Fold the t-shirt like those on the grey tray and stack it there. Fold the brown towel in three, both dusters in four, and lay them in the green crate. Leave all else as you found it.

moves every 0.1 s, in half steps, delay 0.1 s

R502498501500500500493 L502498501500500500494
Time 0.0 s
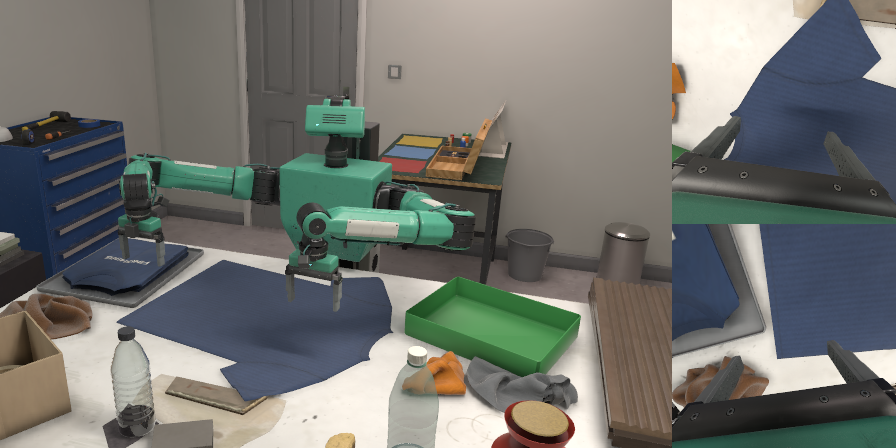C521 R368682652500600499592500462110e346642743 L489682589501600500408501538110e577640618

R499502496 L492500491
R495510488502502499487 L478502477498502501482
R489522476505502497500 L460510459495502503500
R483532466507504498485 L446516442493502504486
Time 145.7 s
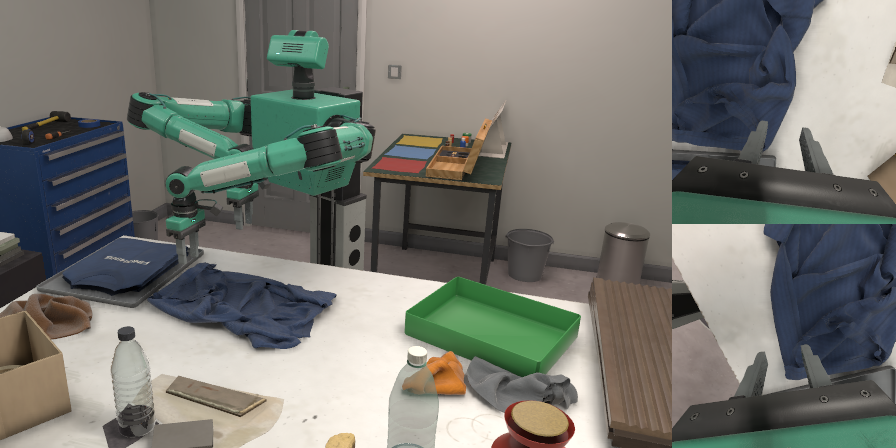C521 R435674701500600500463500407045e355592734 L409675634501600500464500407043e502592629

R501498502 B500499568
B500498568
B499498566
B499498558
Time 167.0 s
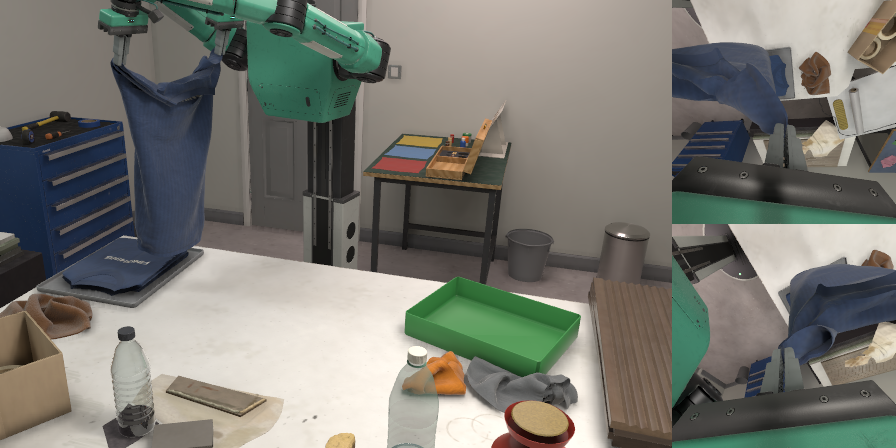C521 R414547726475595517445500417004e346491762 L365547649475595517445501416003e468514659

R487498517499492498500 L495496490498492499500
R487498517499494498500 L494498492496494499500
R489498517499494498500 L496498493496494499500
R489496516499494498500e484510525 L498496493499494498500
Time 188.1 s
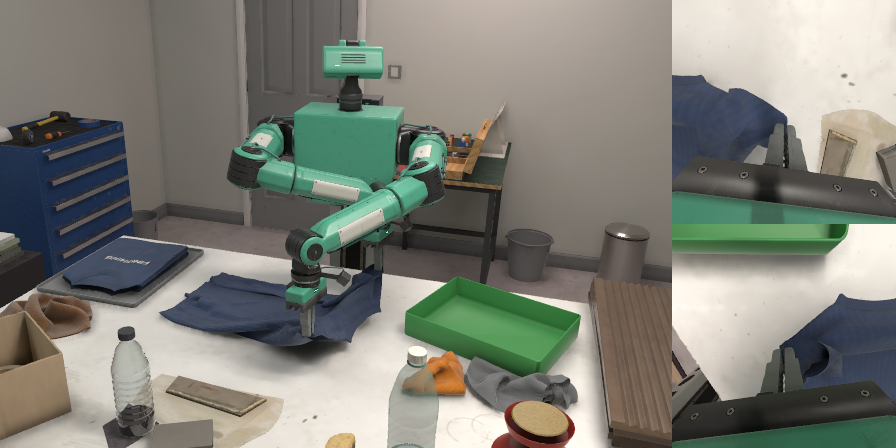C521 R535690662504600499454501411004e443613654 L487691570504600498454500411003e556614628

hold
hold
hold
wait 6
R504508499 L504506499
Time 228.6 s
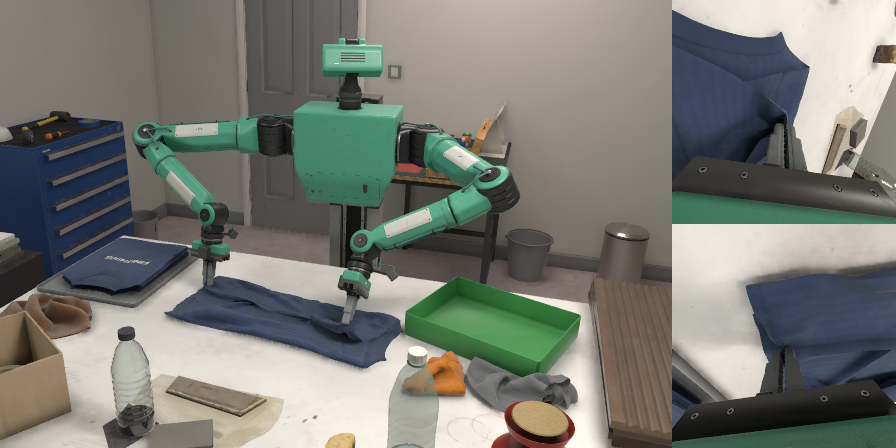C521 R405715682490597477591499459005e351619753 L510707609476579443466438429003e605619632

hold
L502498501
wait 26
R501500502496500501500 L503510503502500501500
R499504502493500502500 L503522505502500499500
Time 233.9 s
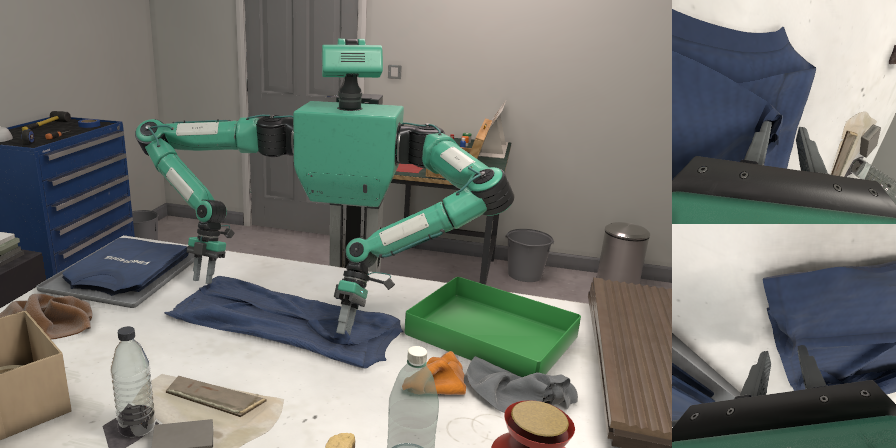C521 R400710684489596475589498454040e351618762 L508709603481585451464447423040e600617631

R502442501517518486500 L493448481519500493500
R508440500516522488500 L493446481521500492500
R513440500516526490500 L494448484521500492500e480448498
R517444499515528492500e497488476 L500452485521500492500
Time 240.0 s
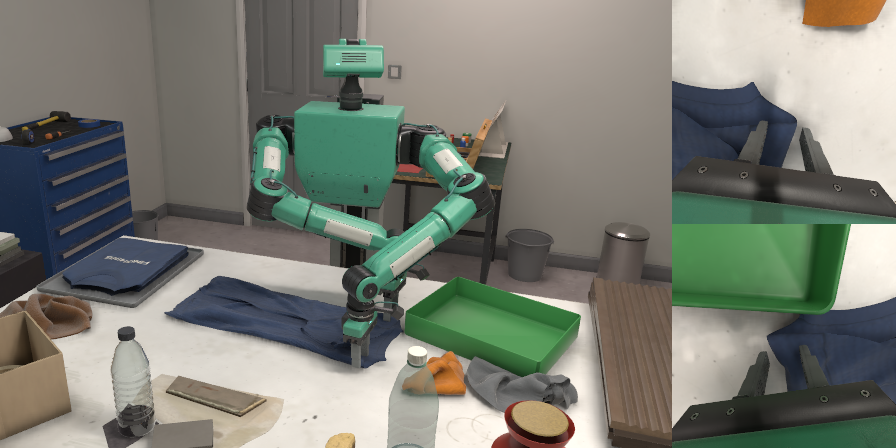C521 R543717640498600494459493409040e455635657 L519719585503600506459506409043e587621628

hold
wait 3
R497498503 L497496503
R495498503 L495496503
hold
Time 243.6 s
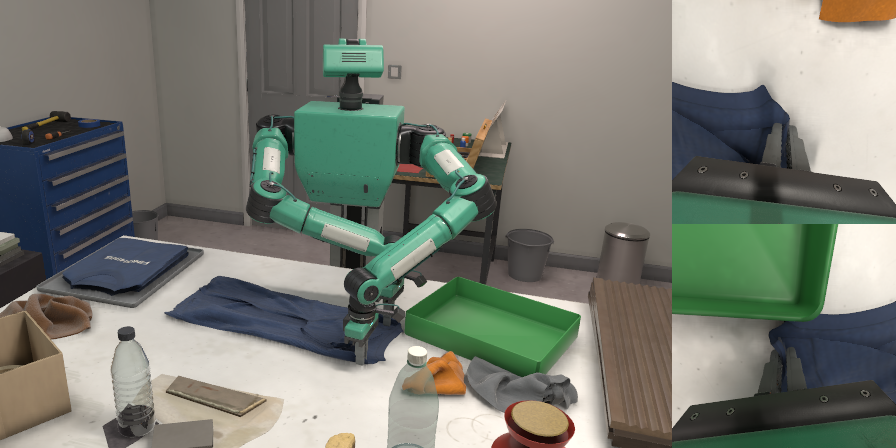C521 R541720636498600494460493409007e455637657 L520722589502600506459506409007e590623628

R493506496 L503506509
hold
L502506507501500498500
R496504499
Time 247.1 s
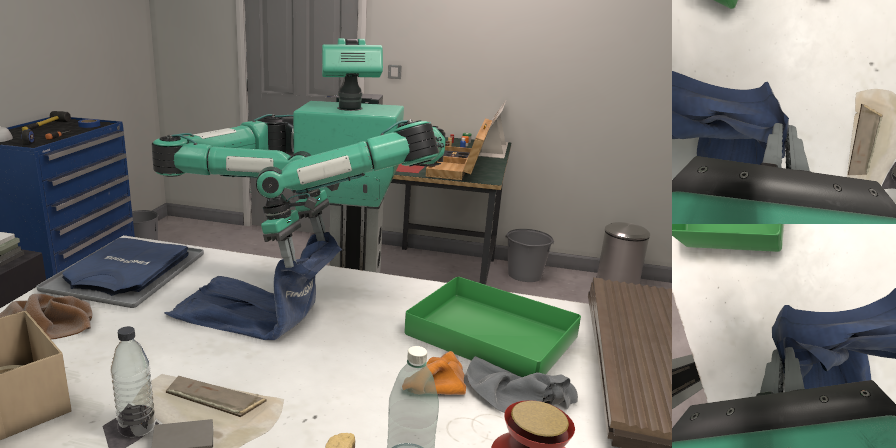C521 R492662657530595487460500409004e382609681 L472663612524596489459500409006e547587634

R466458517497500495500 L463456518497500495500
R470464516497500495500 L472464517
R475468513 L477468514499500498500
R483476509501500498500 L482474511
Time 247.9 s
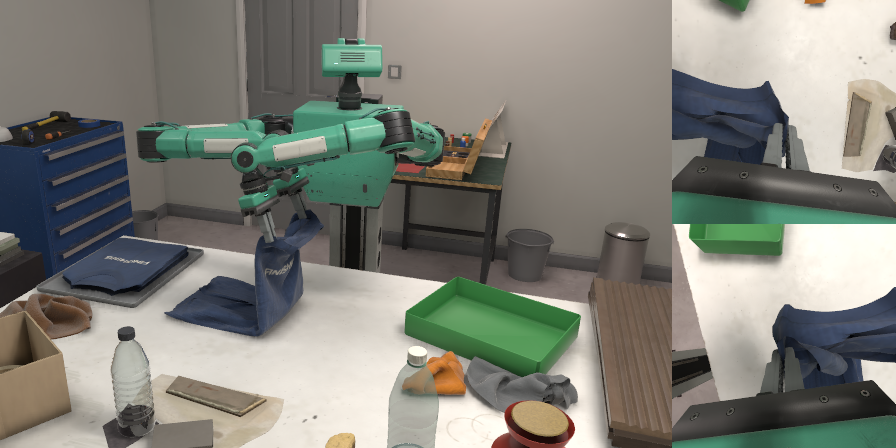C521 R481651661535592485460501408004e372606693 L462652617528595487459500409006e537583638

hold
hold
hold
R504500501 L504500501
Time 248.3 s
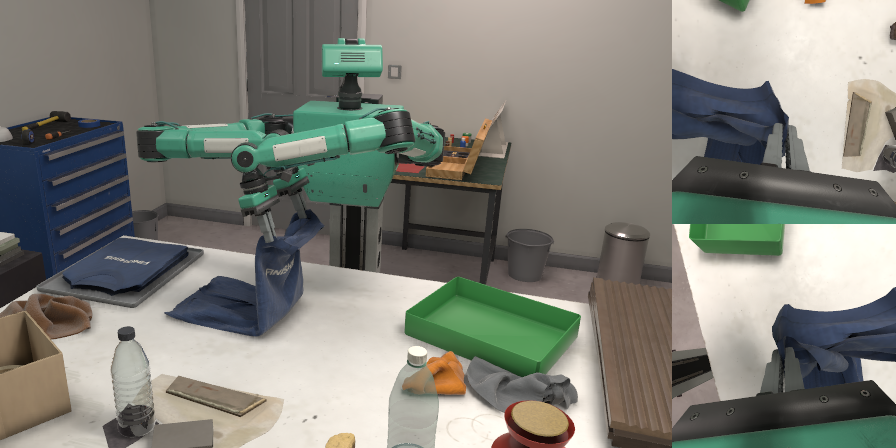C521 R481651661535592485460501408004e372606693 L462652617528595487459500409006e538583638

R506500502 L506500502
hold
hold
hold
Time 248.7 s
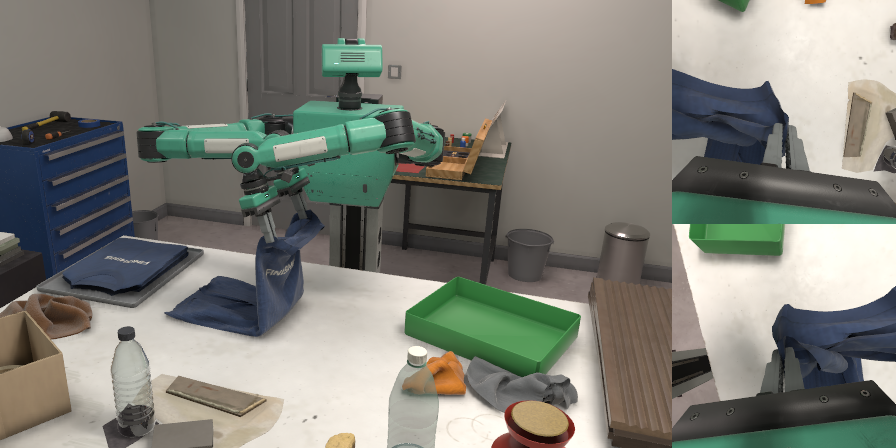C521 R481651661535592485460501409004e373606692 L462652617528595487459500409006e538583638

hold
hold
hold
hold
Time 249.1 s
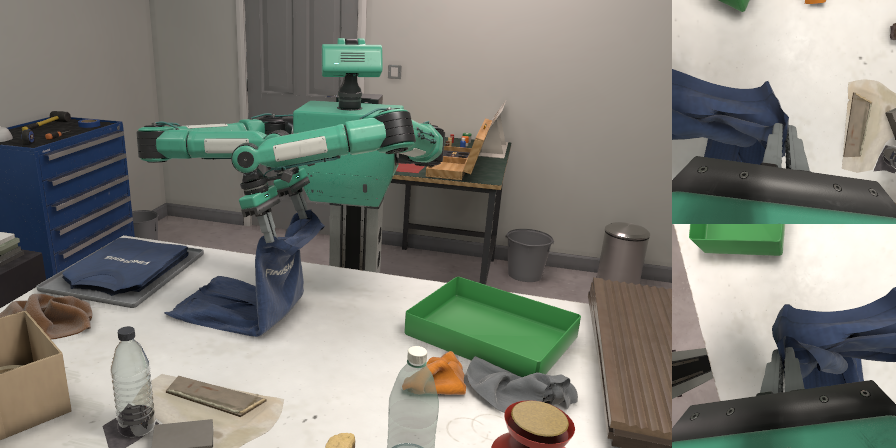C521 R481651661535592485460501408004e373606692 L462652617528595487459500409006e538583638

hold
hold
hold
R504498501 L504498501
R506498500 L508498500 B500499499
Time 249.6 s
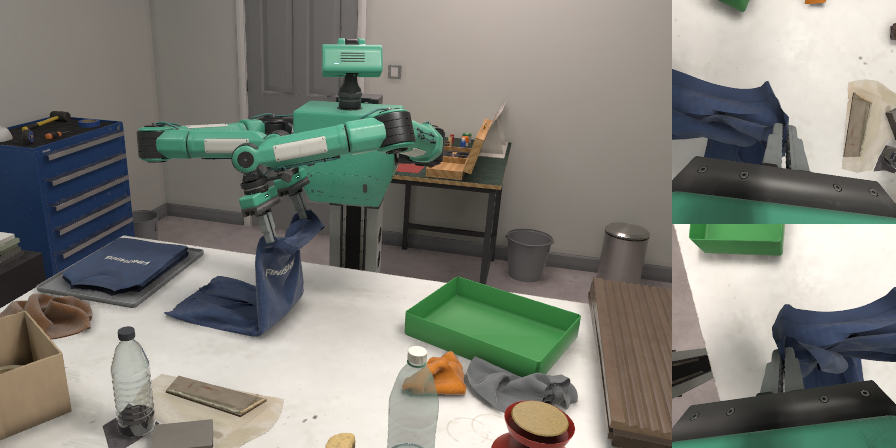C521 R481651661535592485460501408004e373606692 L462652617528595487459500409006e538583638

R511498499 L513498498 B500498498
R513498498 L516498496498498499500 B499497497
R518498497498498499500 L520498496 B499496495
R522498496498496499500 L525496495500498500500 B499494494
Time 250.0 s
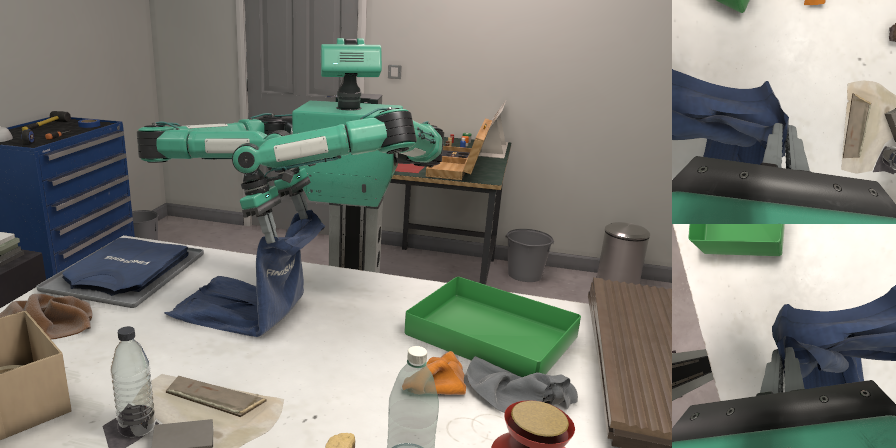C521 R482651661535592485459501409004e373606692 L463652617528595486459499409006e538582638

R525498493 L530496490500496500500 B499493492
R528498490500496500500 L534498489500496500500 B498492491
R533498489 L539498489500496500500 B498491490
R536498490500496500500 L544496486500496500500 B498490490
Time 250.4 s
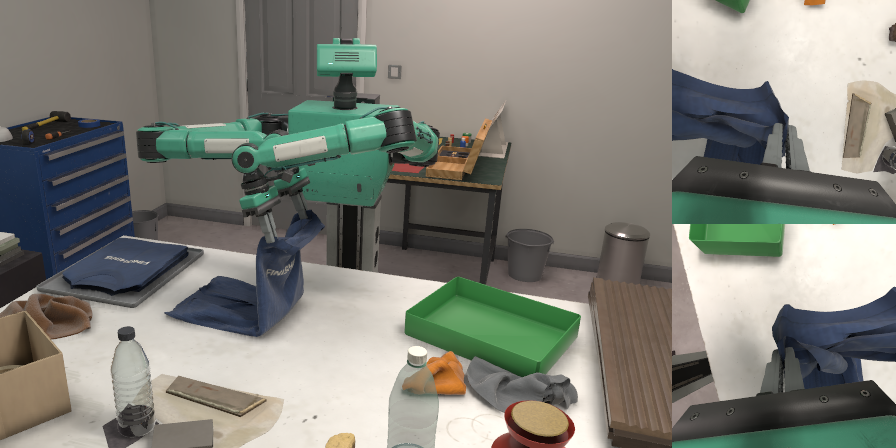C521 R482651661535592485459501409004e373606691 L463652617528595487459499409006e538582636

R539498489500494500500e533494468 L546498485500496500500e536494492 B498490488
R541498487500494500500 L551498484500494500500 B498489487
R546498487500496500500 L555498483500494500500 B498487486
R548498485500494500500 L556498481500494500500 B498486486
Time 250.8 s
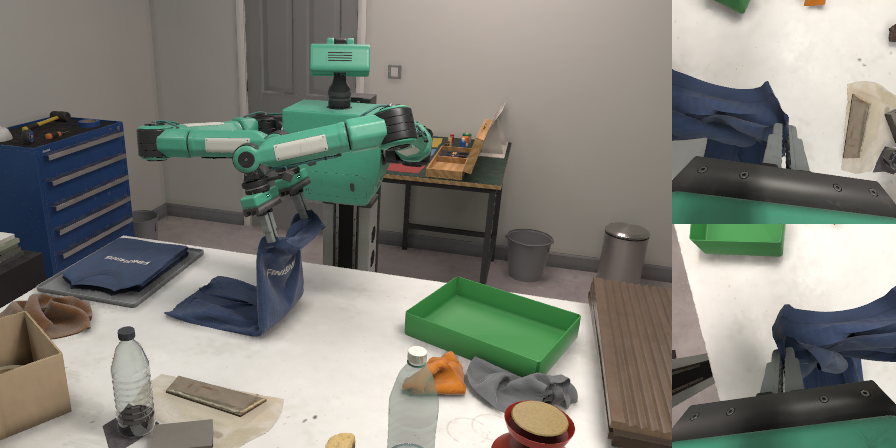C521 R482651661535592485459501409004e373605691 L463652616528595487459499409006e538580635

R549498483498494499500 L558498480500494500500 B497486485
R549498483498494499500 L561498479500494500500 B497486484
R553498484500494500500 L565496480500492500500 B497485483
R555498483500492500500 L565496478500492500500 B497484483
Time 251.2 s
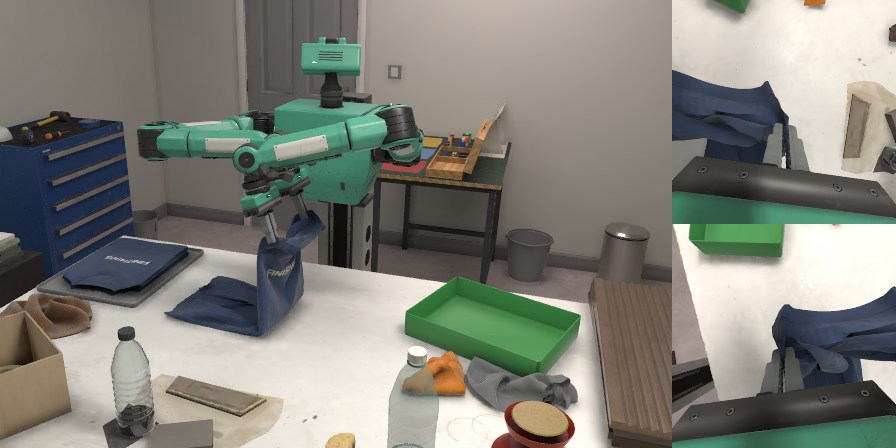C521 R482651661535592485460501409004e373605692 L463652616528595487459499409006e539579634

R556498481500492500500 L566498476501492498500 B497484483
R556498481500494500500 L567498478501494498500e554498495 B497484482
R556498481498494499500 L567498478500494500500e557494498 B497484482
R555498483498492499500 L569498479500492500500 B497484482
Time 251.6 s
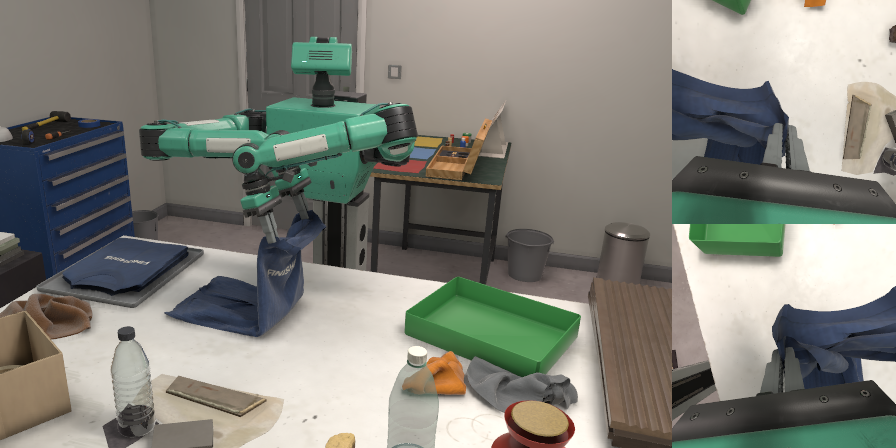C521 R483651661535592485460501408004e374605694 L463652616528595487459500409006e538578635

R555498483500492500500e551494469 L570498477500492500500 B497484482
R556498481500494500500e548496471 L568496476500492500500 B497484482
R556498481498494499500 L565498478500492500500 B497484482
R553498484498492499500 L563498479498494499500 B496484483
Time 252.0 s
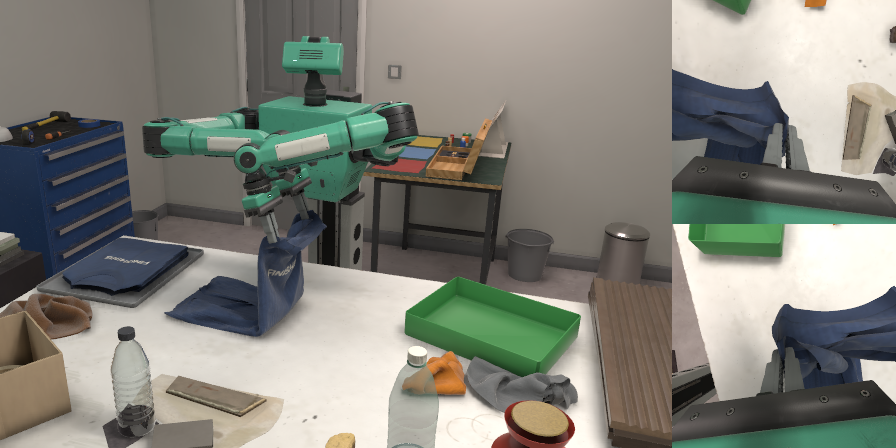C521 R483651660535593485460500409004e375604698 L464652616528595487460500408006e539579636

R553498484500492500500 L563498479498494499500 B497484483
R552498486500494500500 L560496480500492500500 B497485484
R548498485498494499500 L558498480500494500500 B497486484
R546498485498494499500 L556498481500494500500 B497486485
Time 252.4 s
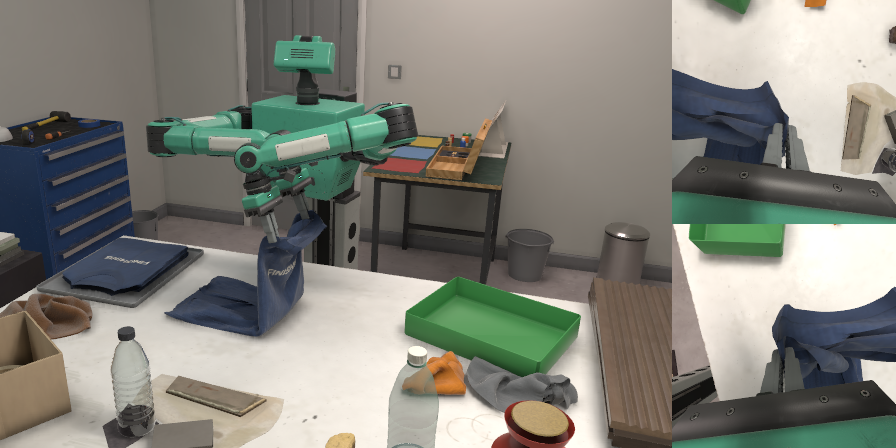C521 R483651661535593485460500408004e377604702 L464652616528595487459499409006e539580638

R544498486500494500500 L553496484501494498500e540500506 B498487486
R539498487501494498500 L548498485501494498500 B498488486
R536498490 L544498486498494499500 B498488487
R534498489498496499500 L544498486 B498489488
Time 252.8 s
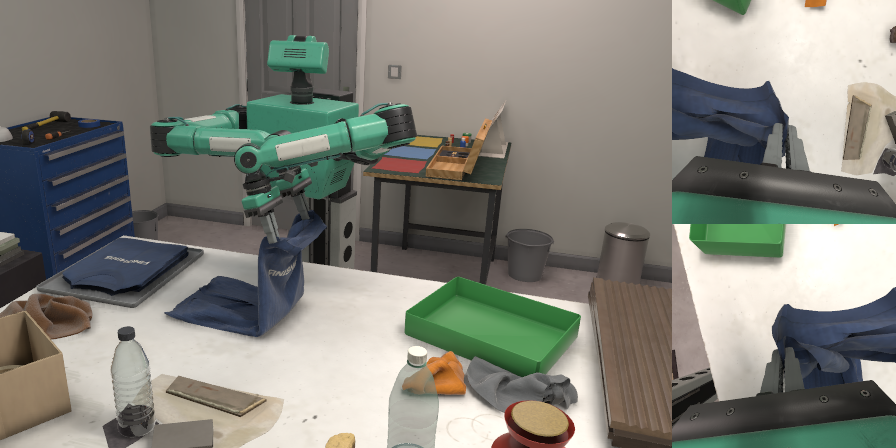C521 R483651661535592485460501408004e378605706 L464652616528595487460499409006e538580640

R532496491 L539496489500496500500 B498490490
R530496492500496500500 L534496489500496500500 B498492491
R525498495500496500500 L530498490500496500500 B498493492
R522498496 L525498493 B499493492
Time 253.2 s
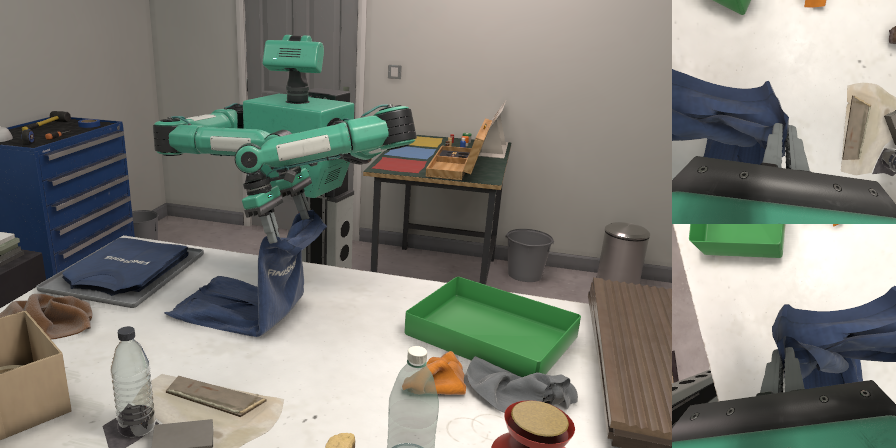C521 R483651661535592485460501408004e380605709 L464652616528595487460500409006e538582642

R516498496500498500500 L520498496500498500500 B499494494
R511498497 L513496498 B499496495
R509498498 L513498500498498499500 B499497497
R508498500 L508498500 B500498498
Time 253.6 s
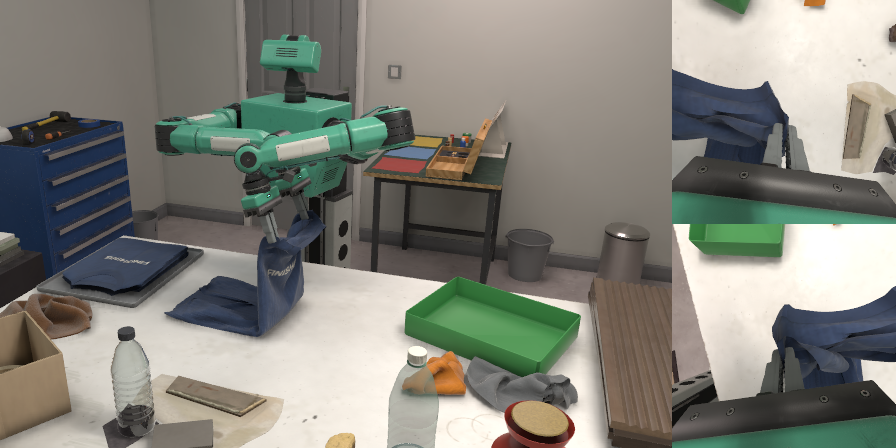C521 R483651661535592485459501409004e380606711 L464652616528595487459499409006e538582643

L504498501
hold
hold
hold
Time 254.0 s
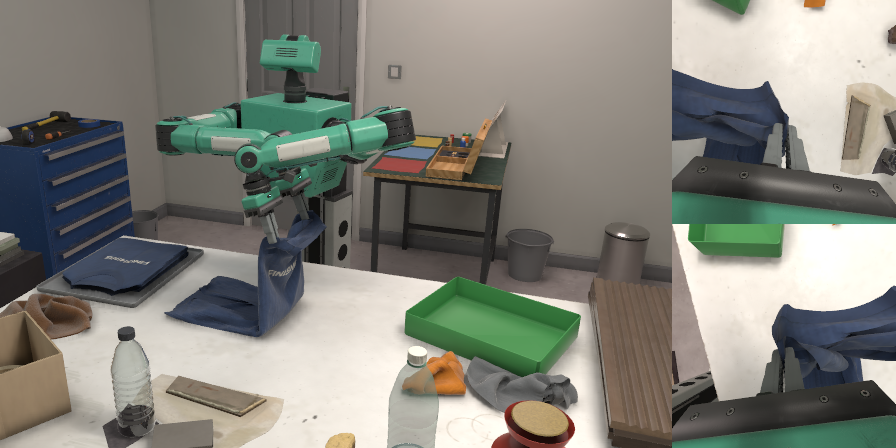C521 R483651660535593485459501409004e380605711 L464652616528595487459499409006e538582643

hold
hold
hold
hold
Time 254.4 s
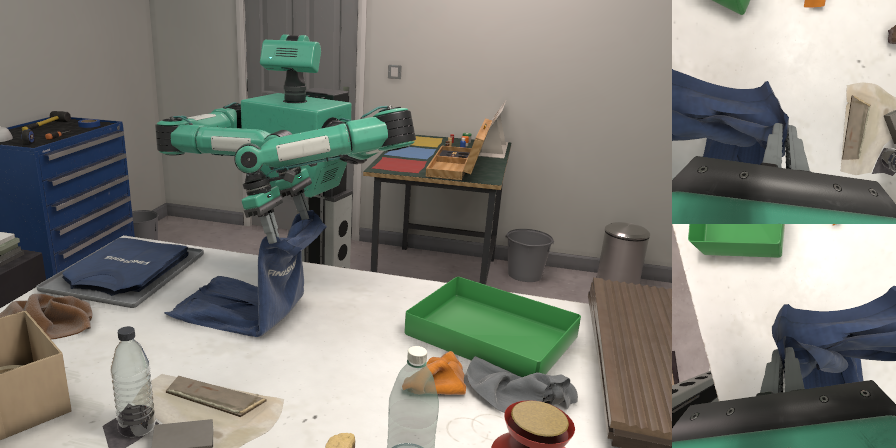C521 R483651661535593485459501409004e380605711 L464652616528595486459499409006e538582643

R494504507 L492504506
R486510511499500498500 L484510510499500498500
R475518513497500495500 L476516511
R466524517497500495500 L468524516497500495500
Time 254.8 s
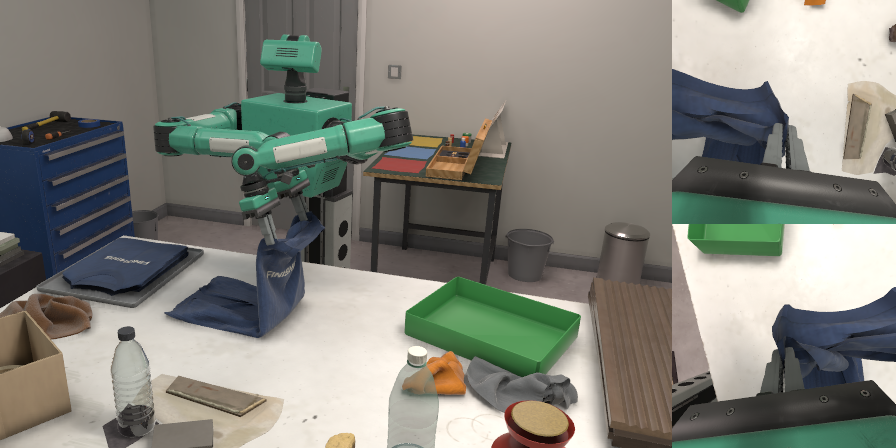C521 R480653662537592484459500409004e376607713 L461655617530595486459499409006e534583642

R462532522498500493500 L461530518497500495500
R460536523498500493500 L456534520497500495500
R457538525498500493500 L454536522497500495500
R455538526498500493500 L454538522497500495500
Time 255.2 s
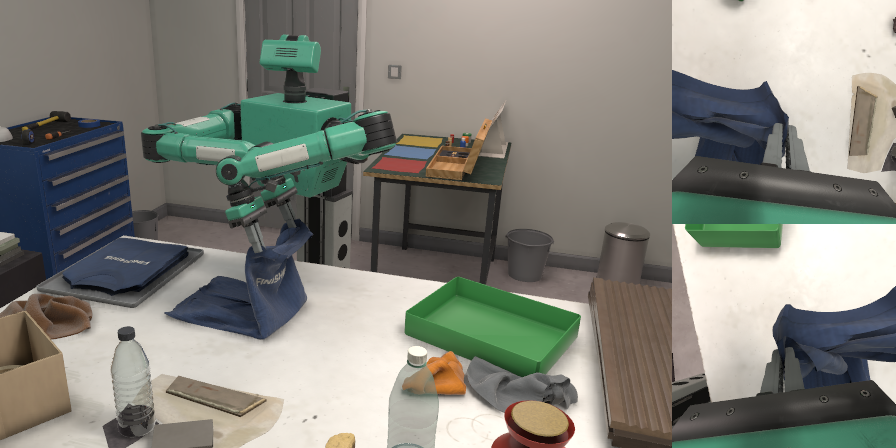C521 R471662666541589482459500409004e365614718 L452663621534593484459499409006e522585640

R455538526496500493500 L454536522497500495500
R455538524496500493500 L453538524498500493500
R455540524496500493500 L451540523496500493500e425514500
R455540524498500491500 L452538521495500494500
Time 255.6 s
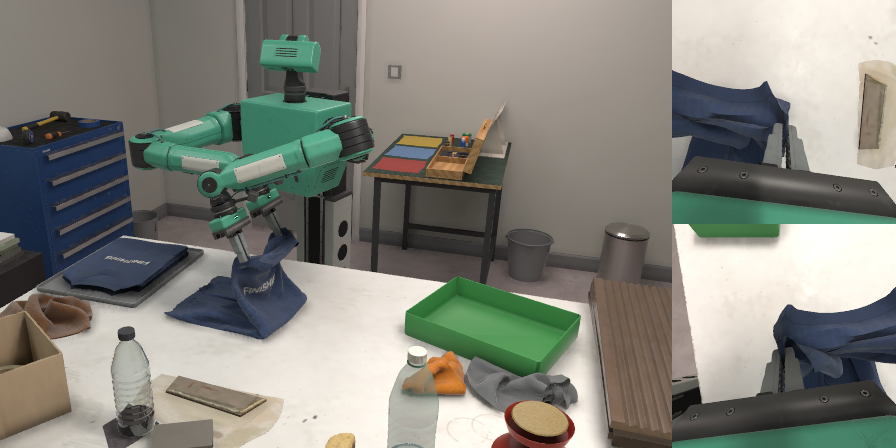C521 R460672671547586479459500409004e353622726 L440673626539590482459499409006e507588639

R455538524497500491500 L454538522497500495500
R455540524496500493500 L454538522497500495500
R455540524496500493500 L454538522497500495500
R455540524497500491500 L454540522497500495500
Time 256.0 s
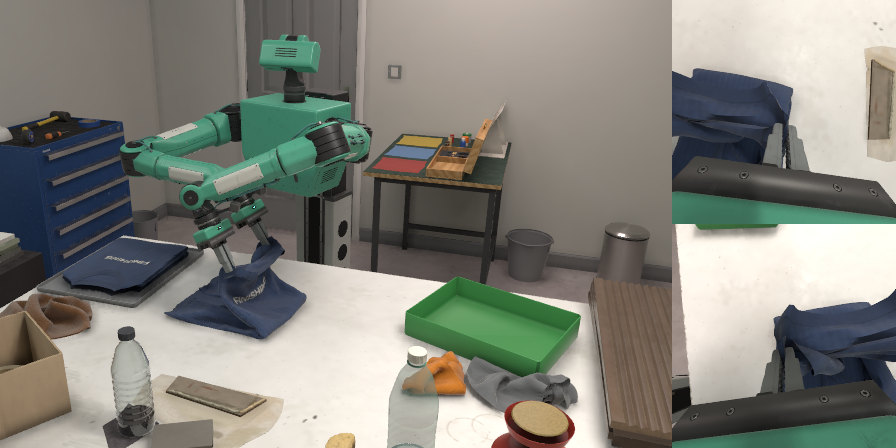C521 R451680676552583477459500409004e343631736 L431681630542589481460499409006e493594640

R455540524497500491500 L454540522497500495500
R455540524496500493500 L454540522497500495500
R455540524496500493500 L456540522497500495500
R458538523498500493500 L458538521497500497500
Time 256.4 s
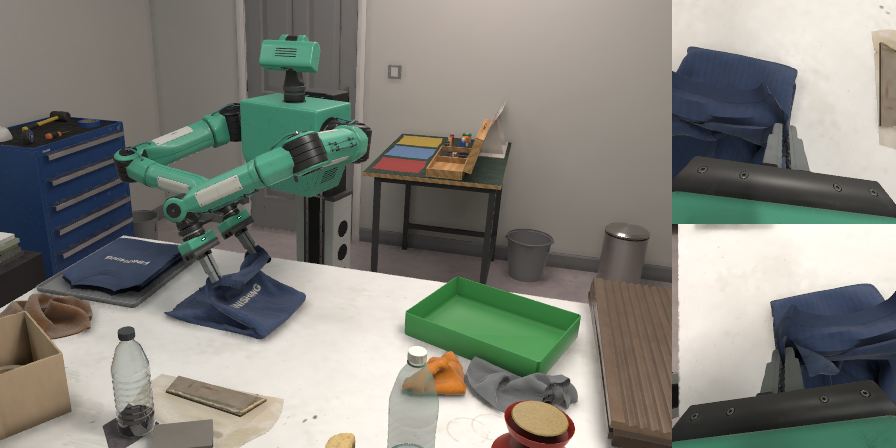C521 R440690681558578475459500409004e334639749 L419691635547586479460499408006e479601643

R461538520498500493500e472522550 L458538521497500497500
R463536518496500493500e477520548 L463534520497500495500
R468530517498500493500 L468530517
R473526515497500495500 L473526515499500498500
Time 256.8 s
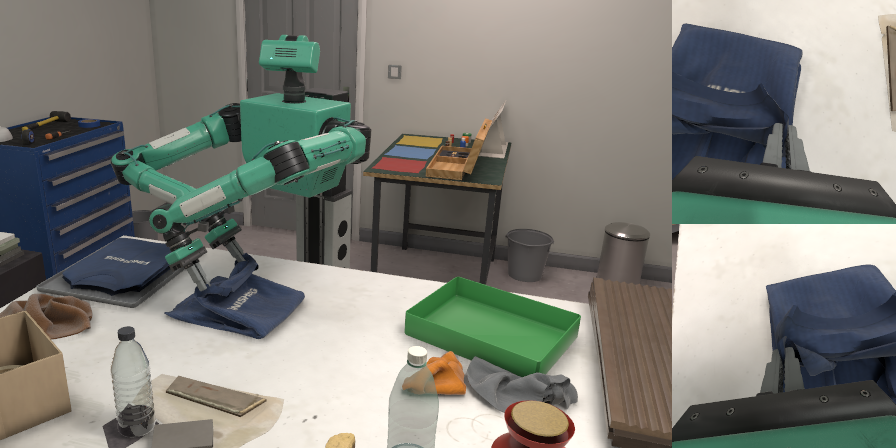C521 R432697684561574473459501409004e329644760 L412698638549584478460499408006e468608648

R480518511 L481518509
R487512509499500498500 L488512507
L494504505
hold
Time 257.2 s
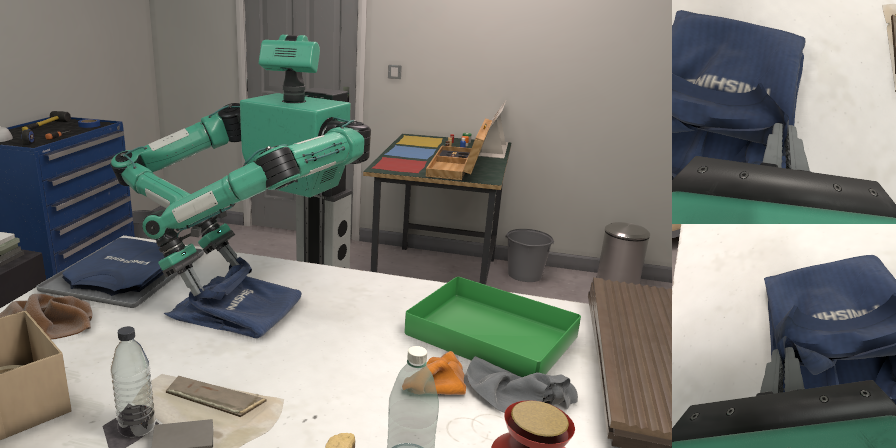C521 R429700686563572472459500409004e327646764 L408701640550584477460499408006e464611650

R502500501
hold
hold
hold
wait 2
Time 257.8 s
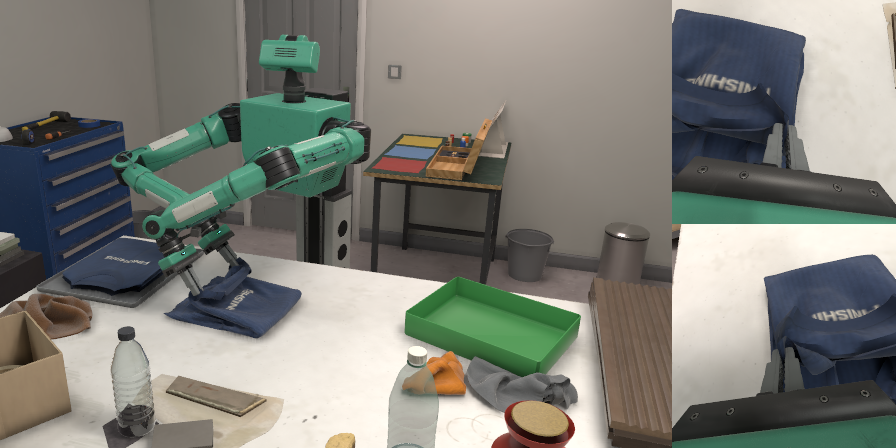C521 R429700686563573472459500409004e327646764 L408701640550584477460499408006e464611650

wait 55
R496502505501500498500 L494502505499500498500
R489508507499500496500 L487508509
R480514511497500495500 L481514513499500498500
R475518513496500493500 L477518514497500495500
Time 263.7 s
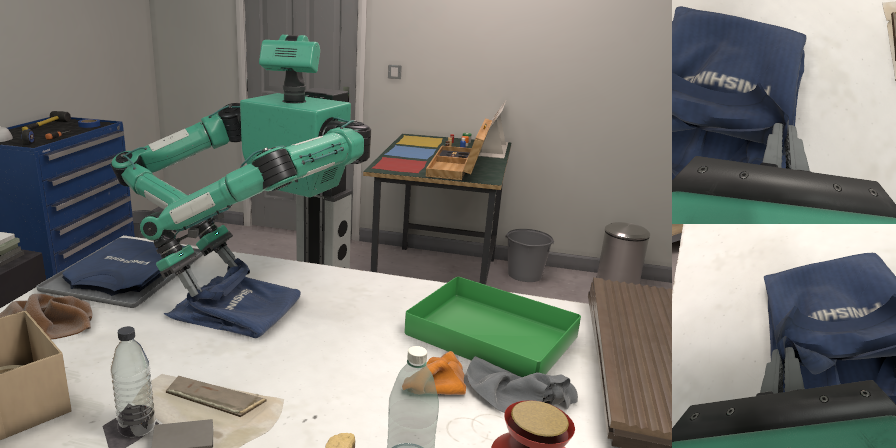C521 R425703687565570472460501409004e326647768 L405704641552582477460499408006e460614653

R473518513496500493500 L475520513497500495500
R473518515496500493500 L473520515497500495500
R473518513497500491500 L473520515
R473520513497500491500 L473518515497502497500
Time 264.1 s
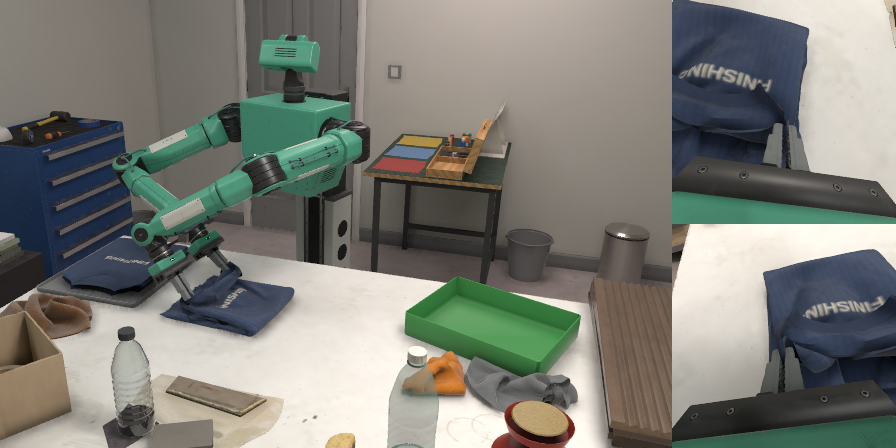C521 R419707690569565470460501409004e324651778 L399708644554580476460499408006e452620659

R473518515496500493500 L473518515497502495500
R473516515496502493500 L473518515496500493500
R475516513497500491500 L475516513496500493500
R478514510496500493500 L480512511497500495500
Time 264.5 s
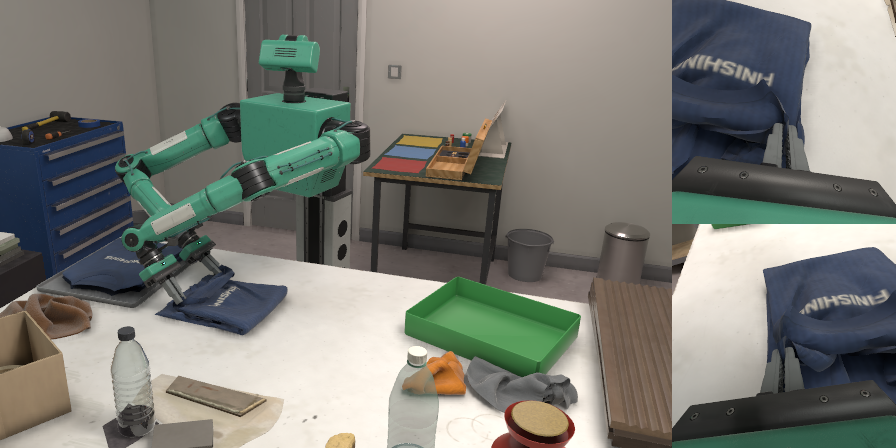C521 R413711693574560468459501409004e324655787 L392712647559577473459499409006e443627668

R485510508497500495500 L485510508499500498500
R492506506499500498500 L492506506499500498500
L497502503
hold
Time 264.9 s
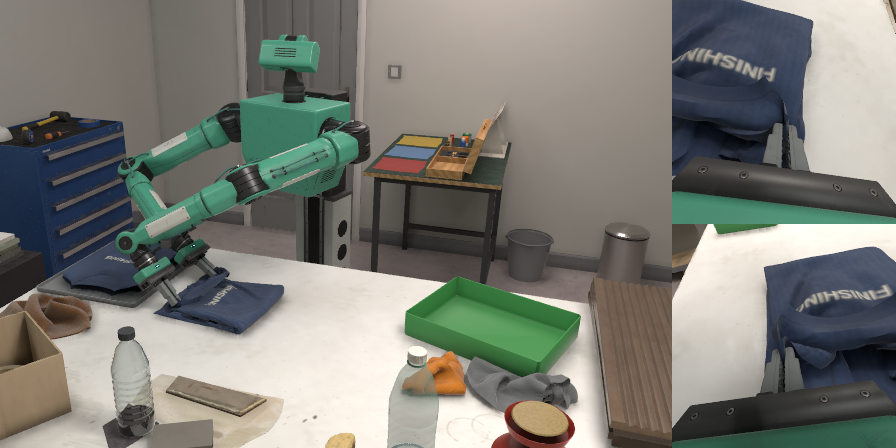C521 R410713694575557467459500409004e324657790 L390714648560575473460499409006e440630673

R502498501500500500500
hold
hold
hold
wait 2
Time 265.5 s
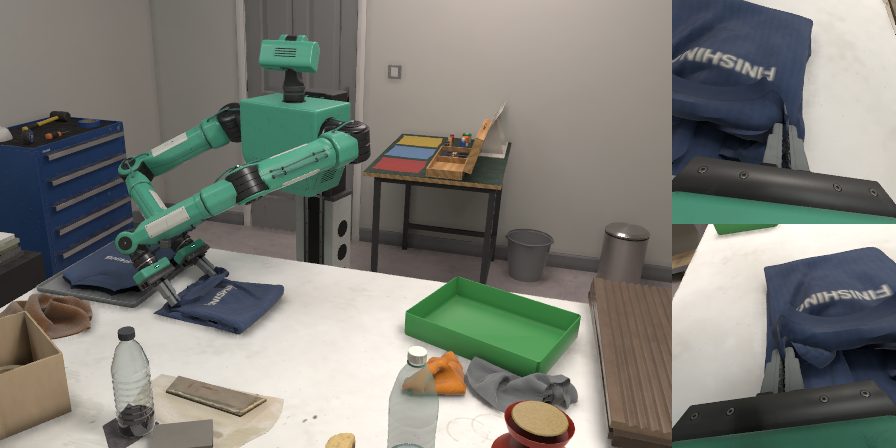C521 R410713694575557467459500409004e324657791 L389714648560575473459499409006e440630673

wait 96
R509492498501500502500 L509490498499500502500
R514484494503500505500 L516482494501500502500
R524472490504500507500e495474467 L526472491503500505500
R531464488503500509500e494466457 L533464489502500507500
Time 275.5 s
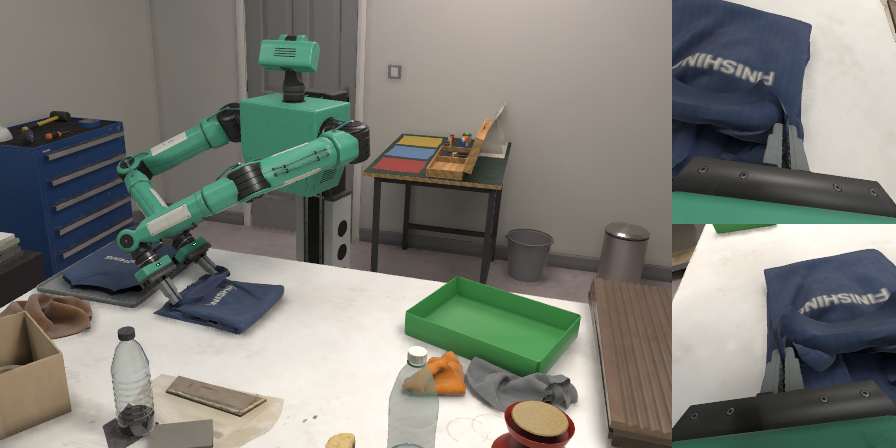C521 R414708692573560468459501409004e323654787 L393710647558577473459499409006e443626668

R536454484505500512500 L538452486502500507500
R541450483505500512500 L542448485504500507500
R543444482505500512500 L544444484504500507500
R545444482507500512500 L547442483504500507500
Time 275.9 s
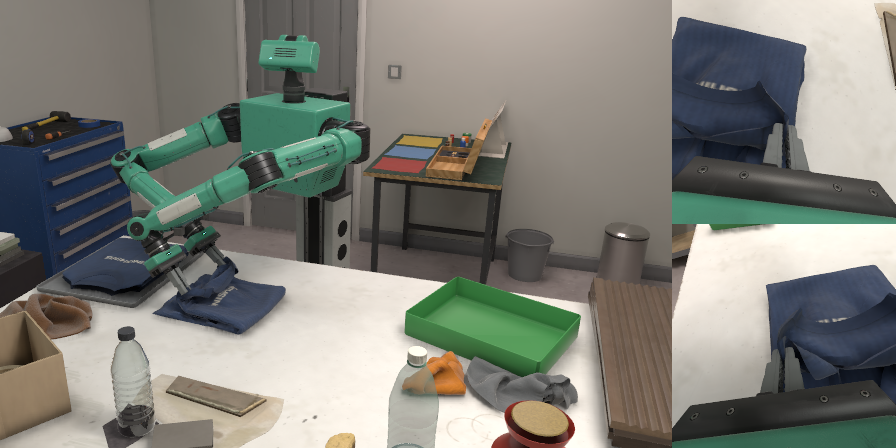C521 R421699689568567470459500409004e323646774 L401700644554580475459499409006e455614656

R545442482507500512500 L547440483504500507500e553446464
R548440481507500512500 L548440481504498507500
R548440481504500514500 L545442482504498507500
R545442482504498514500 L545442482504500507500
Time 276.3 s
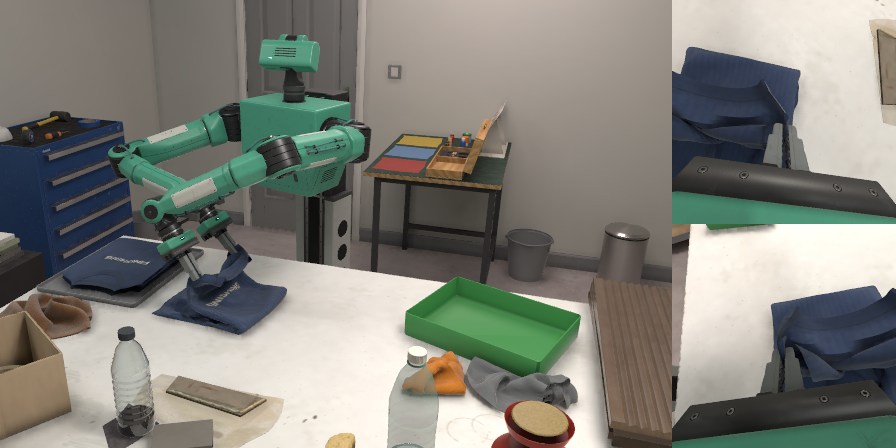C521 R431686684561575473459500409004e327636760 L410687639549584477460499409006e468601648

R545442482507498512500 L545440482504500507500
R545442482507500512500 L547440483502500507500
R545440482505500512500e535446438 L547440483502500507500
R543440482505500512500e536442442 L545440482504500507500
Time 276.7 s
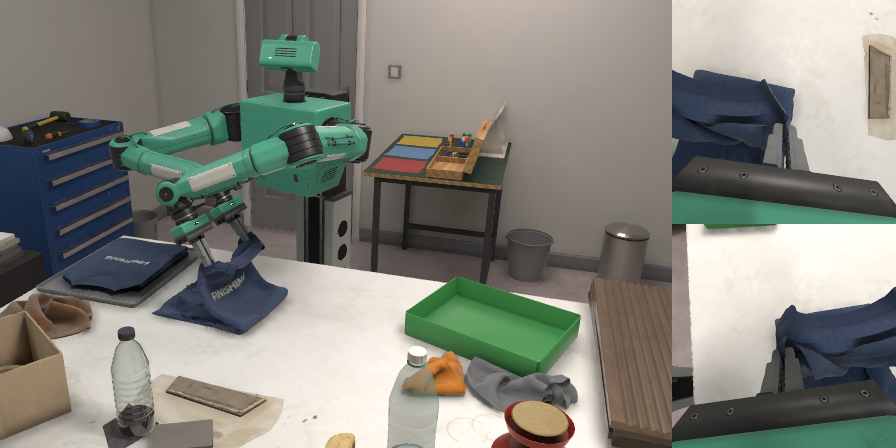C521 R440673680554581477460501409004e334625745 L420674635544587479459499409006e483592643

R544442480505500512500 L544442484504500507500
R545442482503500511500 L544442484504500507500
R545440482503500509500 L545440482504500507500
R543440482503500509500 L544440484504500507500
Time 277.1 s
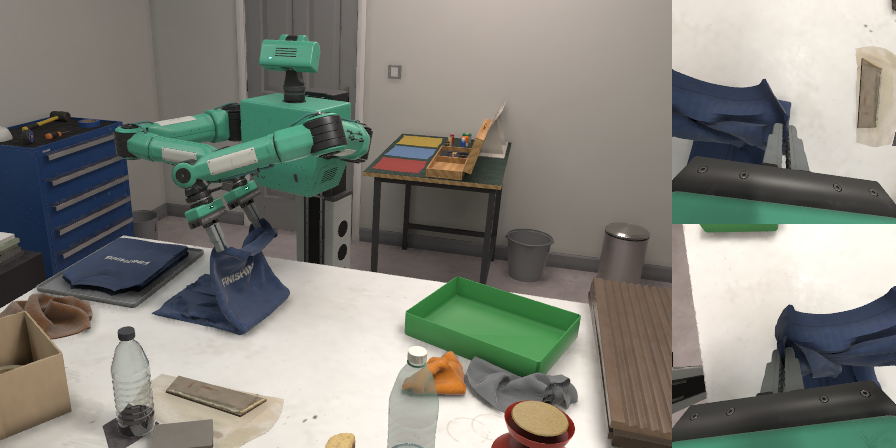C521 R450661675546586480459501409004e344613733 L430662631538591482459499409006e499585641

R541442483503500509500 L543442484504500507500
R541442483503500509500 L542442485504500507500e558474503
R538448484503500509500 L539446487502500507500
R535450488504500507500 L537450488502500507500
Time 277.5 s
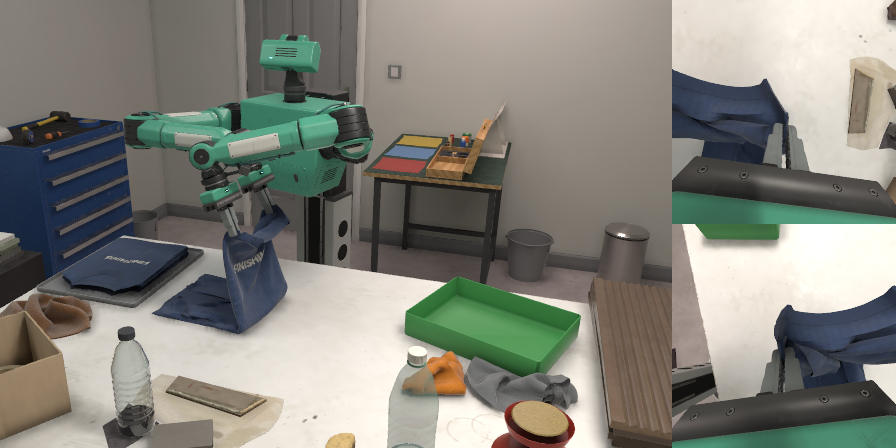C521 R459649671540590483459500409004e355602725 L439650627533593484459499409006e513579641

R530456490502500507500 L530458490503498505500
R526464491502500507500 L526462491503498505500
R518472495 L518472495
R511480497501500502500 L513480498499500502500
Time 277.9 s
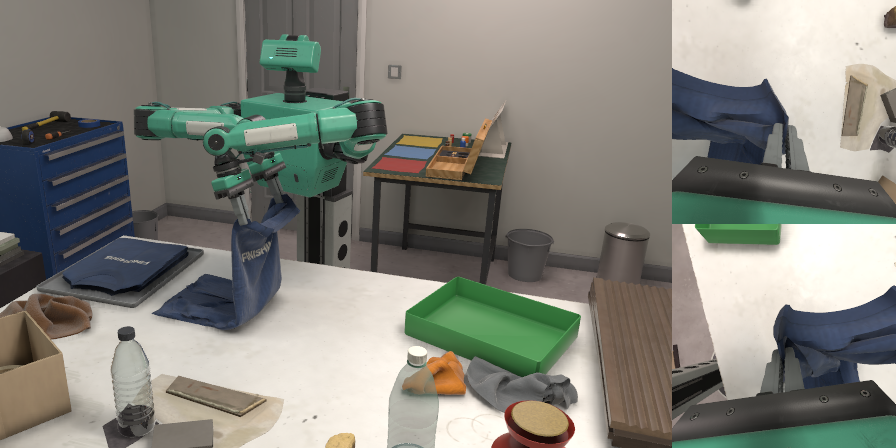C521 R465641669536592485459501409004e363596720 L446642624529595487460499408006e521578642

R504488499 L506488500
hold
hold
hold
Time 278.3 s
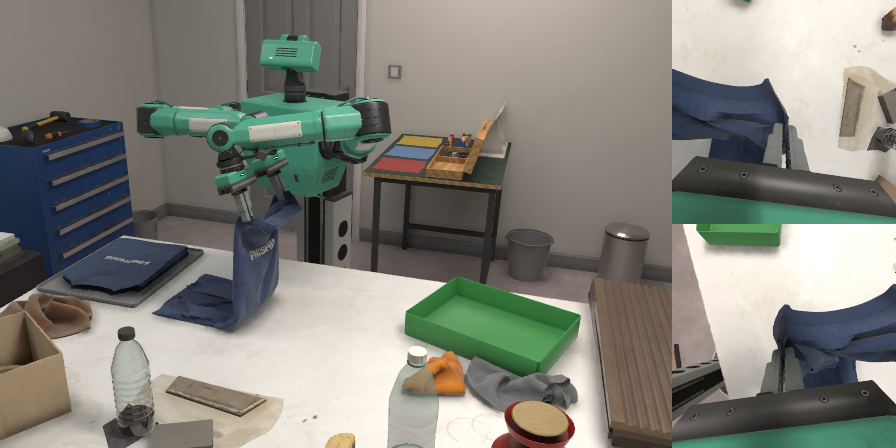C521 R466640668535593485459501409004e364595720 L446641624529595486460499408006e523577642

L499498504
hold
R498498506 L496498505
R496498507
